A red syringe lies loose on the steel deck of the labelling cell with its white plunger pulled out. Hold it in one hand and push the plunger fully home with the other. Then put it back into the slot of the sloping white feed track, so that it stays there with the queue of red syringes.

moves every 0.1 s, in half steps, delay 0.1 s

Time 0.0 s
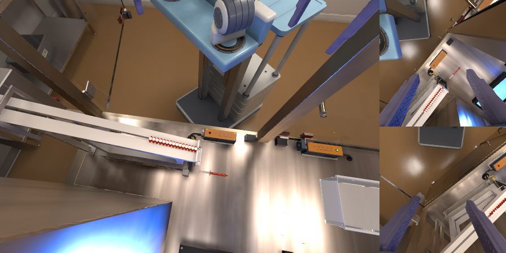C567 R457573379500600500559500419080e474509451 L557560328500600500559500419080e530508396

hold
R505504493499500499500 L494508500
R510510481495500497495 L484520501500500500496
R519520459488500492500 L470540500500502500500
R527532438484500488496 L455562500500504500496
R536542417478500485500 L442582495500506500500
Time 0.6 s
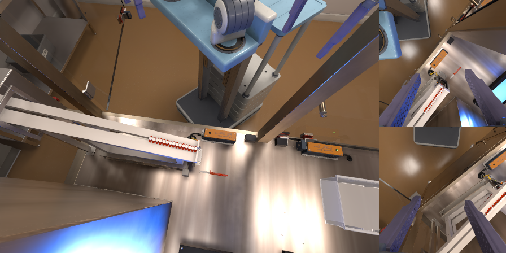C567 R460576373503600495559494419071e474510448 L553566328500600500558500419072e530508397

R542550403474502480496 L437598487500510500496
R547552393470502479500 L441608473500516500500
R549552389467502478496 L447612462500520500497
R549552387467502478500 L455612449499524501500
R547552388467502478495 L461612441499528501496
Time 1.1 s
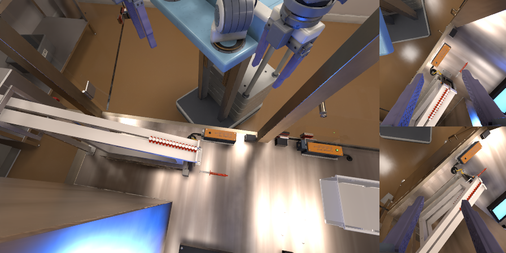C567 R469587352517595475555470422063e472513438 L541588322501600500549500413065e532508393

R549552389467502478500 L467610436499530501500
R549552389467500478496 L468610432499530501496
R549552389469500480500 L471608429499532501500
R547552388470502479496 L473608428499532501497
R547552388469502477500 L476608425499534501500
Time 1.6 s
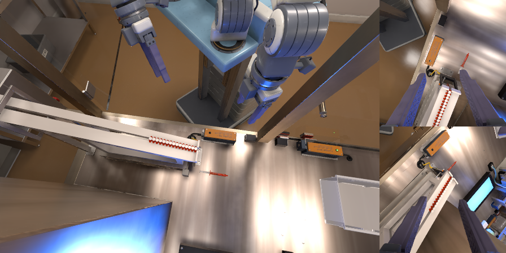C567 R480598329531584455548446432050e471519425 L535611308500600500528500404054e533510371

R547550388467502478496 L476608425500534500496
R546550389467502478500 L477606424500534500500
R546550389467502478497 L479608425499534501497
R543548395469502480500 L480610427499532501500
R541542404473502482500 L480612429497530500497
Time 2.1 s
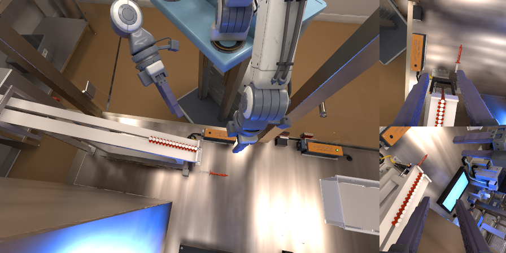C567 R489609306543566438537425445043e470531409 L530634292500600501504501400047e531521347

R531532421477502486500 L481614434497528500500
R524524440481500488500 L483616440497526500500
R515514463 L488620451499520501500
R510506481493500495500 L492626464499516501496
L497624476
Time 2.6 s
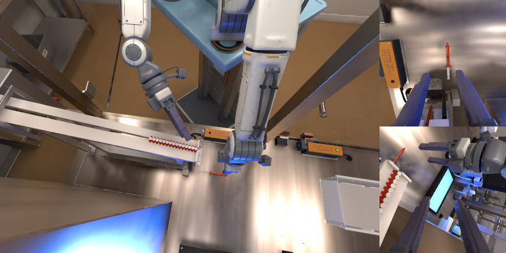C567 R494614294547555431531417454043e471541401 L526658281500600501486500401040e529538327

L499616487
L502596493499502499500
L502572496
L501544499
L500522500
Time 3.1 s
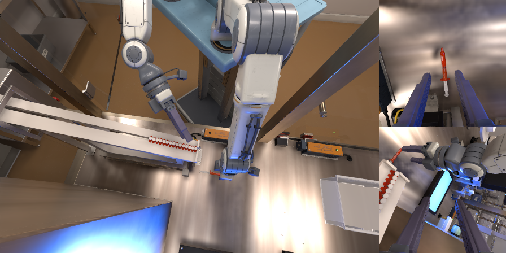C567 R494614294547555431531416455043e471541400 L527677278500600500484500401040e528551319

L500508500
hold
hold
hold
L500516500500500500496
L500536500500500500490
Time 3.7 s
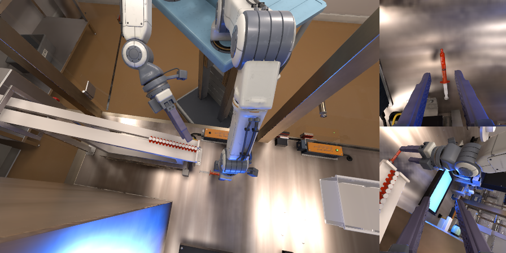C567 R494614294547555431531416455043e471541400 L527679278500600500484500401037e528553318

L499560499
L499572499
L499566499
L500552500
L500530500
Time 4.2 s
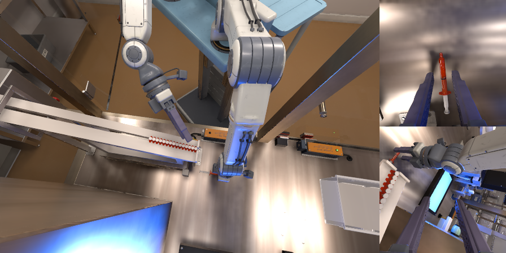C567 R494614294547555431531416455043e471541400 L526692278500600500484500401030e528564313

L500514500500500500497
hold
hold
hold
L500500500500500500473
hold
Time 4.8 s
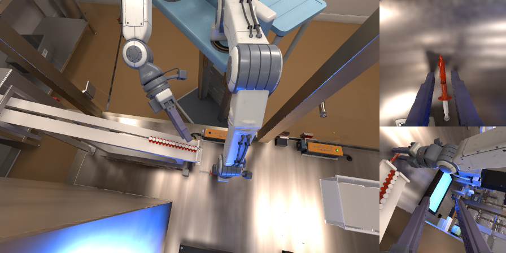C567 R494614294547555431531416455043e471541400 L526693278500600500484500401013e528565313

hold
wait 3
R500500497 L500484500
R502502496499500499497 L499462499500498500500
R503504492 L495432491501496501500
R505504490496500498500 L489410475504492502500
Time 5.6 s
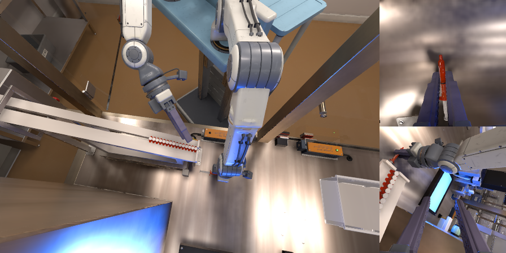C567 R494614293547554431531416455040e471541400 L526691278500600500484500401009e528563314

R506506486495500497500 L477404448510486502500
R506508486495500497500 L467404427514478504500
R508508482495500497500 L461402430518470505500
R508510479495500497497 L460396447521464505500
R510510478493500495500 L463390477524460506500
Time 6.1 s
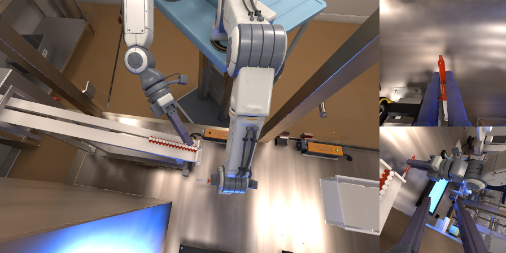C567 R496615290548551429529414458040e471545398 L521670267497600508498508400009e526557316

R510510475493500495500 L464388502525460504500
R508510476493500495500 L466386528527458506500
R510508478493500495500 L469384544525458507500
R508508482493500495500 L470384554525458507500
R508508482 L471386558525460507500
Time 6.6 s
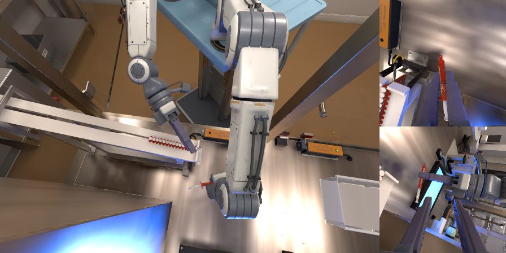C567 R498618285550546427526411462037e471551394 L514647269489597523527525407009e526549320

R506506486495502497500 L473390557524462506500
R505504488 L476400551524464506500
R505504490497500497500 L481420541520472504500
R503504492 L487442530514480504500
R502502496499500499500 L492468518510488502500
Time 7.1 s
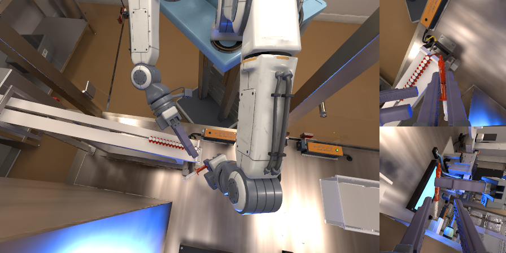C567 R499619282551543425524410465037e472554393 L509626280478592533548540422009e527539327

hold
R500500500
L500498500500500500500
hold
hold
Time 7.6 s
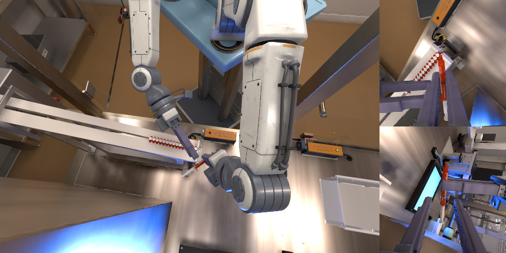C567 R499619282551542425524409465037e472554392 L508623281476590535551543425009e528539327

R505502493499500501495
R511506485497498503491
R518512476
R521516470498498504500
R520514471
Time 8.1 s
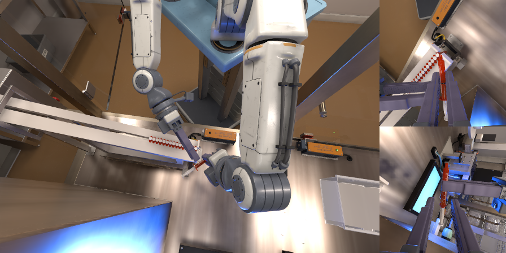C567 R501620280551542425525409466028e473556391 L508623281476591535551542425009e528539327

R517512477
R509508484
R505504493500500500497
R503500497499500499497
hold
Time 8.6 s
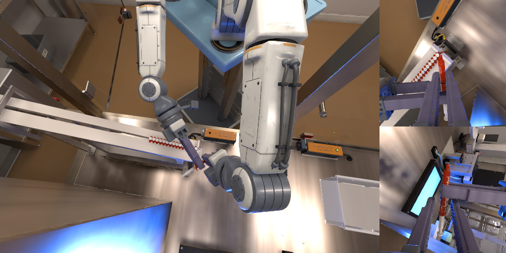C567 R504622275550543425526410466025e474562389 L508623281476591535551542425009e528539327

R500500500
R500500500500500500475
hold
hold
hold
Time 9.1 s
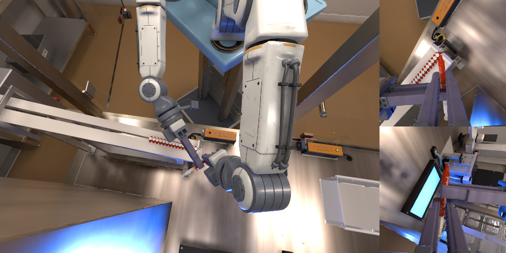C567 R504622275551542425526409467009e474562389 L508623281476591535551542425009e528539327

hold
hold
L500500500500500500519
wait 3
L501492499
L505480493
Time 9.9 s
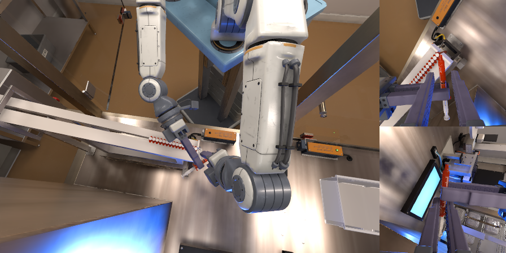C567 R504622275551542425526409467009e474562389 L508623281476591535551542425028e528539327

L509458484
L513436472
R500500500494496508500 L509420462
R500500500486486523500 L498416453
R500500500469474546500 L491426454500500500497
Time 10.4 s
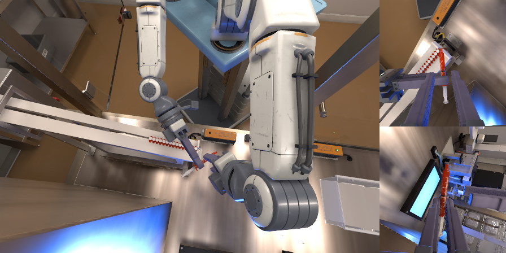C567 R504622275551542425531410470009e474562389 L510610275476591535551542425028e528541325

R500500500452460570500 L488444463500500500497
R499500501440450586500 L490464477
R499498501434446597500
R500500500432444601500 L496494496
R500498500431444602500 L499498499
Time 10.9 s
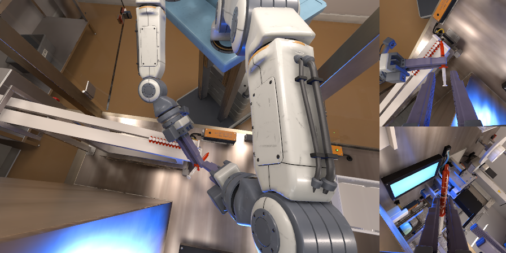C567 R504622275551542425579442521009e474562389 L508602270476591535551542425025e527548321

R500500500438448593500
R500500500449456575500
R500500500465470553500
hold
hold
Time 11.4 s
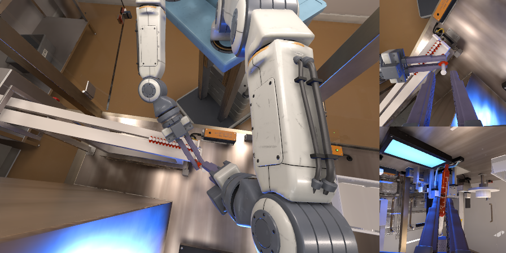C567 R504622275551542425583498555009e474563389 L508602270476591535551542425025e527548321

hold
hold
hold
L497508503
L496518504503500500497
L494526508
